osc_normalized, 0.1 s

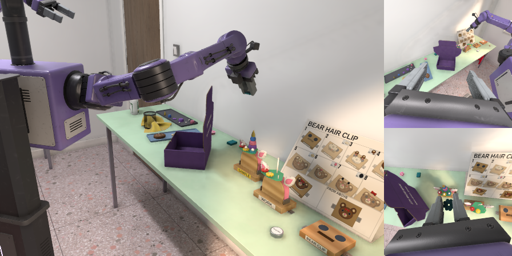R 349 -680 396, 56 -26 -79, -43 -90 -1, 24. L 434 109 639, 18 -87 -47, -98 -12 -15, 94. Base. Camera -769 -777 647, 91 25 -34, 27 -96 0

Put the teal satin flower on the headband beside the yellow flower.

[0.002, 0.000, 0.001, 0.000, 0.000, 0.000, 0.48, 0.001, 0.003, -0.001, 0.000, 0.000, 0.000, -1.00, 0.000, 0.000, 0.000]
